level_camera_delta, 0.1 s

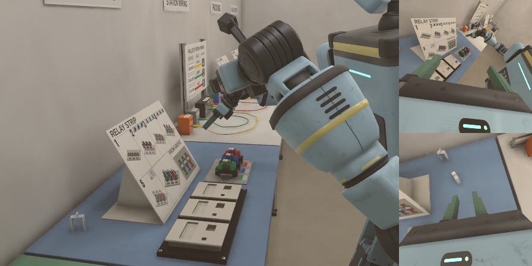R 20 412 1537, -66 74 16, 23 -1 97, 32. L 77 117 760, -11 34 93, 93 -29 22, 110. Base. Camera 542, -1 28 96, 100 3 0

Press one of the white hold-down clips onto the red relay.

R500500500 L501500500 B505481500
